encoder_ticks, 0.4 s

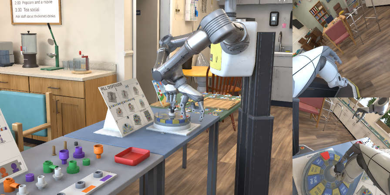R joints 53 70 -88 128 -108 29 161, 326 -148 131, 0 0 -100, 7 100 0, 23, tips 14 23 134, 16 77 136, 7 49 68, -11 47 60. L joints 77 82 -107 119 -85 88 19, 326 399 204, -1 0 -100, 87 -50 -1, 35, tips 13 -15 134, 16 -86 135, 7 -47 80, -11 -43 71. Torso joints 822. Base. Camera 659 1919 600, -8 -98 -20, -100 8 0
2651,2846,1044,3499,818,2380,3877,23,14,23,134,16,77,136,7,49,68,-11,47,60,2924,2983,829,3405,1079,3055,2264,35,13,-15,134,16,-86,135,7,-47,80,-11,-43,71,822,0,0,2048

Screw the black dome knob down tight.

2714,2772,979,3387,1188,2540,3223,30,14,19,134,16,83,136,7,48,78,-11,44,70,2924,2983,829,3405,1079,3055,2263,35,13,-15,134,16,-86,135,7,-48,79,-11,-43,71,822,0,0,2048
